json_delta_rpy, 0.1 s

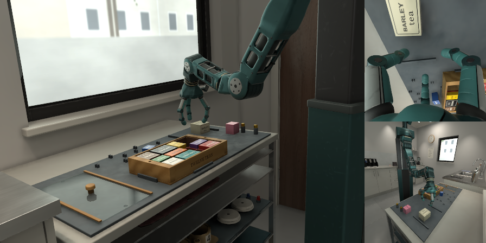R 584 70 88, 0 0 -100, -98 21 0, 78, tips 0 -47 152, 41 24 152, -41 24 152. Base. Camera -572 655 381, 88 -41 -22, -43 -90 -6

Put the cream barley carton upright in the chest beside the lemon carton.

{"arm": {"position": {"x": 15.8, "y": -17.0, "z": -0.4}, "rotation": {"roll": 0.1, "pitch": 0.0, "yaw": -0.6}}}
